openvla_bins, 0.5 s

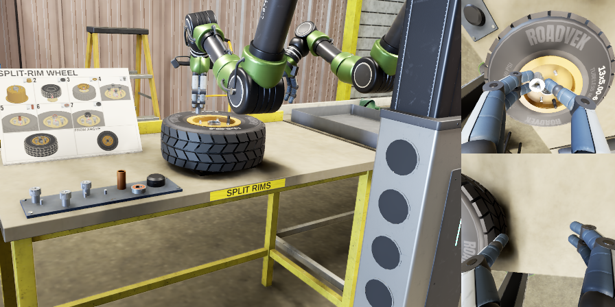R 166 -189 1538, -20 88 43, 74 -16 66, 99, tips 0 -58 146, 12 58 147, -12 57 147. L -97 -155 1331, -6 96 28, -7 -28 96, 16, tips 0 17 145, 12 -15 146, -12 -16 146. Base. Camera 436, 5 -96 -29

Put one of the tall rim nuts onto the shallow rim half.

128 128 128 128 128 128 200 128 128 128 128 128 128 128 128 128 159 135 182 128 128 128 2 128 128 128 128 128 128 128 128 128 128 128 128
